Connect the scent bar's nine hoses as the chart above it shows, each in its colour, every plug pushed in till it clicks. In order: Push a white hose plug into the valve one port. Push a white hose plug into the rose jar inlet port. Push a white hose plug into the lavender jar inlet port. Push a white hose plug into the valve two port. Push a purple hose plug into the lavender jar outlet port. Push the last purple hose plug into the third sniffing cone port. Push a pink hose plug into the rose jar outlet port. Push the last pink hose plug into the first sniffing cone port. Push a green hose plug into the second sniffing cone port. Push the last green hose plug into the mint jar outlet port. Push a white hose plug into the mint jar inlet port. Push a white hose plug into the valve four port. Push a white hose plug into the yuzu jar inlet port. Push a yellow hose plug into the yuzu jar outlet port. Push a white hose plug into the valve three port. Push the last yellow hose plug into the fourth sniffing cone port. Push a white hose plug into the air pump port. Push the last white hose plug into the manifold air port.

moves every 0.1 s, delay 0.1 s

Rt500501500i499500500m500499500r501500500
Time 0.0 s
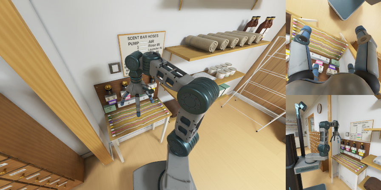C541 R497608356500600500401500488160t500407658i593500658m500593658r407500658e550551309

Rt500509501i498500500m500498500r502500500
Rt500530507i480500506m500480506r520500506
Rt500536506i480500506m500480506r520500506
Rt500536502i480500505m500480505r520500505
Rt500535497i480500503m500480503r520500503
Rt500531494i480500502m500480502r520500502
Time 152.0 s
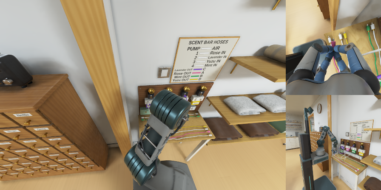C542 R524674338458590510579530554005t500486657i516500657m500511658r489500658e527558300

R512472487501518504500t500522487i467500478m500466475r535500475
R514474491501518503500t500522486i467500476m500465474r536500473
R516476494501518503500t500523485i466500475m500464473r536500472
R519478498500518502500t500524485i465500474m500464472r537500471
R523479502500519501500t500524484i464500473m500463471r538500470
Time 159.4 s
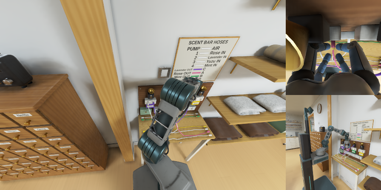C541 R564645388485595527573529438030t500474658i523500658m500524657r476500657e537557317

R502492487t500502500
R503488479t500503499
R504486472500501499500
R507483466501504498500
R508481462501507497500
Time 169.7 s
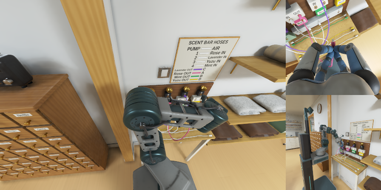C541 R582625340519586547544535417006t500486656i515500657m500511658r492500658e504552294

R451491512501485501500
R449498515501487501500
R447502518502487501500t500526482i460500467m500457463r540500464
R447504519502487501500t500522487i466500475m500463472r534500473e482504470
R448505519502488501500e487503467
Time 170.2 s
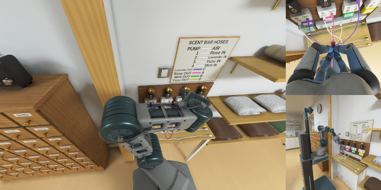C541 R555620346506586551565536433006t500486656i515500657m500511658r493500658e491555286

R451506520502489501500r534500472
R457511525502492500500t500524484i462500471m500459467r538500468e508501468
R463517530501494500500t500527481i459500466m500456462r541500463e525493471
R472520534t500528480i457500463m500455459r543500460e535488488
R480521536501500500500e532489507
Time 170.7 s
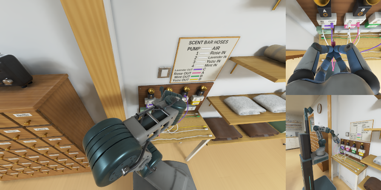C541 R531626359496584554575538446006t500486656i515500657m500511658r493500658e492555269

R487518533501502500500m500455460
R492512527
R496506518
R500502510
R501500504t500526482i459500467m500457463r540500464
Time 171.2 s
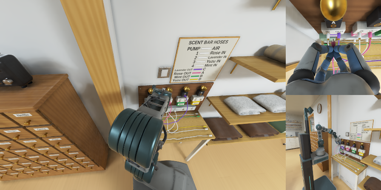C542 R523634373496584554575538445006t500486656i515500658m500511658r493500658e504551276

R501500502t500521487i466500475m500463472r534500473
Rt500520488i467500477m500465474r532500475
hold
hold
R500499501498500500500
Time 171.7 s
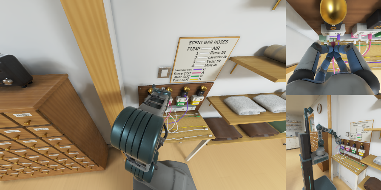C541 R523634375497584554575538446006t500486656i515500658m500511658r492500658e504551277

R500497503495501500500
R500495507491501499500
R500495511488501499500
R500494513485502500500
R499493514485502500500
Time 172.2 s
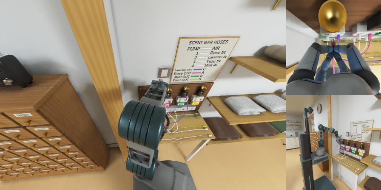C541 R523632378498591541574529439006t500486656i515500658m500511658r492500658e507551283

R499494513487501499500
R499496511491501499500
R499498508495501500500
R500499506
R500500505
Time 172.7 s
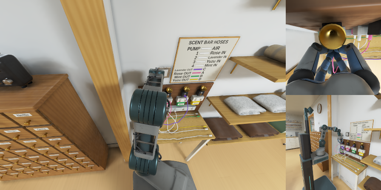C541 R523630383500597524573517433006t500486656i515500658m500511658r493500658e510552297

R499500505502500500500
R500500503
Rt500523486i464500473m500462470r535500471
R500500503t500525483i460500468m500459465r539500466
R500499502501500500500t500528480i457500463m500456460r541500461
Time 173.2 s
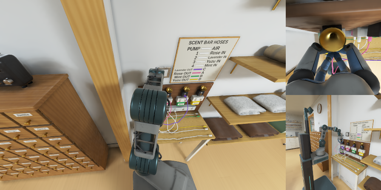C541 R523630384500597526573518434005t500486656i515500658m500510658r493500657e511552298

hold
R500500502r541500461
hold
R500499503
R500499505
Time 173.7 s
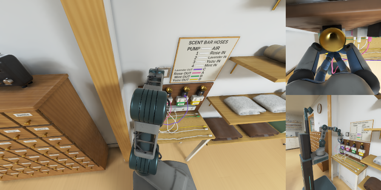C541 R523630384500597526573518434004t500486656i515500658m500510658r494500657e511552298

R500499508
R500499510
R500499512
R500499513
R500500513
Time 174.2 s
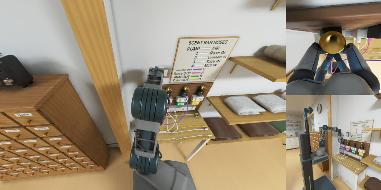C541 R522629387500597525573517434004t500486656i515500658m500510658r494500657e511553301

hold
hold
R500500507
R500500503
R500501500
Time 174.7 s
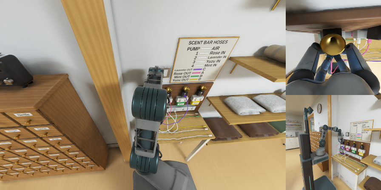C541 R522629387500597525573517433004t500486656i515500658m500509658r494500657e511553301

R501500498
R501500497
Rt500523485i462500471m500462469r536500470
Ri464500472m500463470r534500471
Rt500525483i460500468m500459465r538500466
Rt500528480i457500463m500456460r541500461
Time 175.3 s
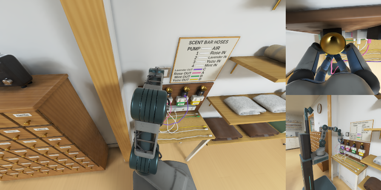C542 R522630386500596527573518434004t500486656i515500658m500510658r494500657e511552298

Rt500525483i460500468m500460466r537500467
Rt500512492i477500484m500479483r518500484
Rt500497500i499500497m500504497r493500498
Rt500491502i508500500m500513500r484500501
Rt500491502i510500501m500514501r482500502
Ri509500502m500511502r487500502
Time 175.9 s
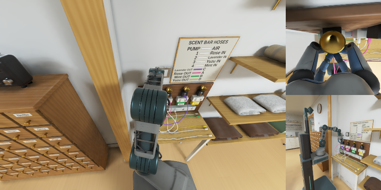C541 R523629385500596526573518434017t500480657i518500656m500517656r485500656e511552298

Rt500498501i503500501m500504501r495500501
hold
Rt500501500m500499500r501500500
R500498498
R501496494
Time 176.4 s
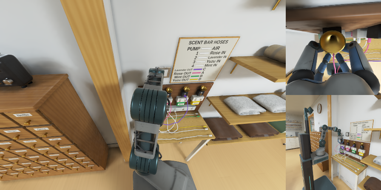C541 R523629385500596526573518434027t500477658i523500658m500523658r477500658e511552298

R501493489
R502490482
R502487474
R505485466501502500500
R509484460503505500500
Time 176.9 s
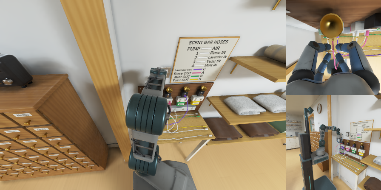C542 R524624376500596527573519434027t500477658i523500658m500523658r477500658e509551290

R514484457504507500500
R519484456506510500500
R526486461506512499500
R533489470505512499500
R541493483502510500500e485502510
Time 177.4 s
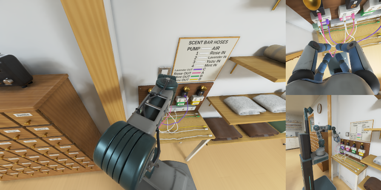C541 R534616355505593537561526425027t500477658i523500658m500523658r477500658e499554269

R550497495501509500500e500496527
R555499501500508500500
R557499505500508500500
R556500506499508500500
R556500506500508499500
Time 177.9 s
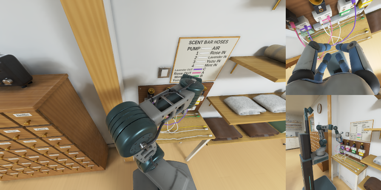C542 R561615353511592537549528417027t500477658i523500658m500523658r477500658e499552281

R555500506500508499500
R555500506500507499500
R556500507500507500500
R556500507501508500500
R553504507501508499500
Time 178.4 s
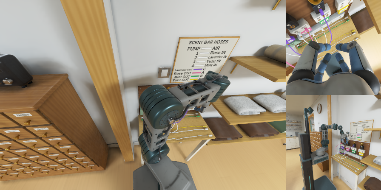C541 R590615357516592535537527411027t500477658i523500658m500523658r477500658e518551296

R548511508500507499500
R540521510499506500500
R533532513498506501500
R525541514498505501500
R520547514498505501500
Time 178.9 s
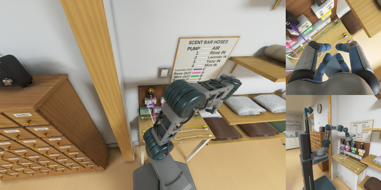C541 R613626362518594530526525407027t500477658i523500658m500523658r477500657e538553306

R519550515497505501500
R518551515497504501500
R519551515497504501500
R519551515498505501500e529523522
R517548515498505501500
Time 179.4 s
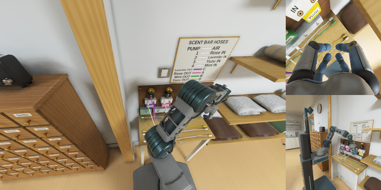C541 R623652370517596524517521404027t500477658i523500658m500523658r477500657e555560317

R514543513498504501500
R512533510498503500500
R508522507499502500500
R503511504
R501504502
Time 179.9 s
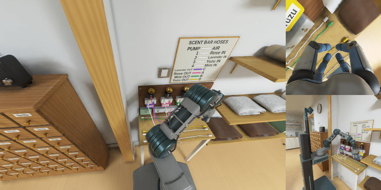C542 R630670375516597519511518402027t500477658i523500658m500523658r477500657e567571327

R500501500
hold
hold
R500500500t500487500i492500501m500492501r508500501
Rt500481501i492500500m500492500r508500500
Rt500465505i492500500m500492500r508500500
